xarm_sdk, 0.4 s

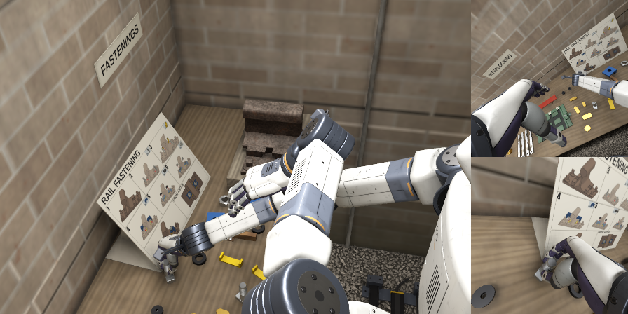R 767 -194 48, 16 18 -97, 75 -66 0, 13, tips 16 31 124, 24 59 125, 6 60 125, -10 40 61, -21 40 55. L 446 -68 503, 0 0 -100, -100 0 0, 96, tips 15 12 123, 21 -106 124, 4 -106 125, -13 -107 122, -28 -104 102. Base. Camera 310 578 1223, 21 -72 -66, -97 -24 -6
right.set_servo_cartesian([766.9, -194.3, 47.8, 179.8, -13.8, 48.9])
right.set_gripper_position(119)
right.move_thumb(15.5, 31.3, 124.1)
right.move_index(23.6, 59.3, 125.5)
right.move_middle(6.1, 60.0, 125.3)
right.move_ring(-10.0, 40.2, 61.0)
right.move_little(-20.9, 40.1, 55.1)
left.set_servo_cartesian([446.0, -68.2, 503.2, -180.0, 0.0, -90.0])
left.set_gripper_position(850)
left.move_thumb(15.0, 12.0, 123.1)
left.move_index(21.1, -105.6, 124.2)
left.move_middle(3.9, -106.2, 125.3)
left.move_ring(-12.6, -106.9, 121.5)
left.move_little(-28.2, -104.4, 102.2)
base.move(0.0, 0.0, 0.0)

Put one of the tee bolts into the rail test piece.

right.set_servo_cartesian([767.0, -195.5, 88.9, 179.8, -13.8, 48.9])
right.set_gripper_position(4)
right.move_thumb(16.2, 46.9, 119.1)
right.move_index(22.7, 51.7, 122.6)
right.move_middle(5.9, 53.0, 122.3)
right.move_ring(-10.0, 41.2, 57.6)
right.move_little(-21.3, 40.9, 51.7)
left.set_servo_cartesian([446.2, -68.3, 503.1, -180.0, 0.0, -90.0])
